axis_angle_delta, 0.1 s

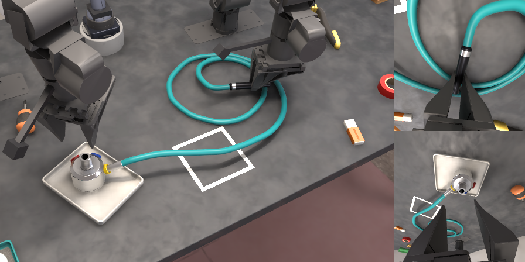R 375 -172 143, -8 22 -97, -69 -71 -10, 53. L 292 240 31, 0 0 -100, -95 33 0, 15. Camera 913 -264 800, -55 33 -77, 45 89 6

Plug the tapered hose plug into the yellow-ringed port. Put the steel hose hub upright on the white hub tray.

right position: 0.0 0.0 0.0; rotation: -0.38 0.90 0.24 0.1
left position: -0.7 2.3 -0.1; rotation: 0.18 -0.21 0.96 3.0; gripper: 1.0
